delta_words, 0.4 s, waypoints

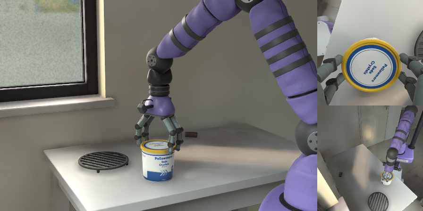R 3 396 1228, 0 100 0, -81 0 58, 94, tips 18 -53 147, 18 57 147, -18 58 147, -18 -54 147. Camera 501, 0 22 98, 100 -1 0

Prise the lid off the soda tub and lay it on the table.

R right 1 up 19 close 15t500508500i500486501m500486501r500515500
